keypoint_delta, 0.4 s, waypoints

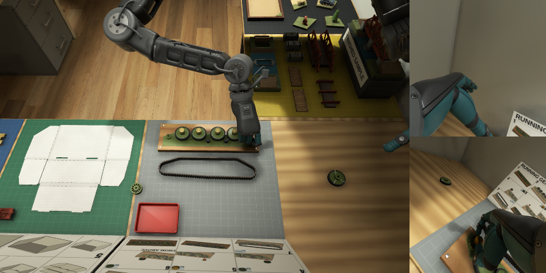R 116 712 426, -1 100 0, 23 0 -97, 8, tips 13 31 106, 24 63 108, 7 45 70, -11 42 62. L 334 377 167, -52 63 -58, -65 15 75, 96, tips 15 12 123, 21 -106 124, 4 -106 125, -13 -107 122. Base. Camera 748, -2 86 52, 100 2 0

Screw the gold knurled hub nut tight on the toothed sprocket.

R499500499503499493499499509t499510498i501489497m500500499r500500499 L500500501 B500500500
